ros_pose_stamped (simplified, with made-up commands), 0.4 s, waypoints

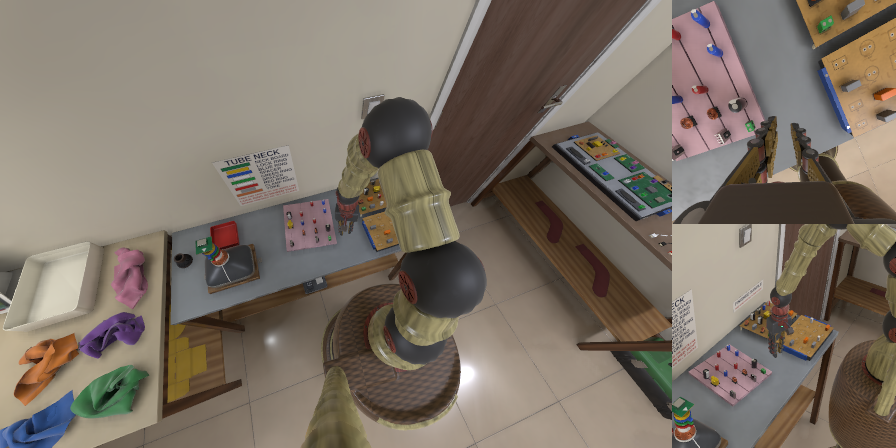R 485 28 100, 0 -1 -100, -34 -94 1, 22. Camera 41 177 998, 47 -11 -88, -22 -97 0
pose: {position: {x: 0.4851, y: 0.0284, z: 0.1000}, orientation: {x: 0.985, y: -0.171, z: 0.002, w: 0.006}}
gripper: {position: 0.0218}

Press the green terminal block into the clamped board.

pose: {position: {x: 0.4959, y: 0.1006, z: 0.0861}, orientation: {x: 0.999, y: -0.035, z: 0.000, w: 0.001}}
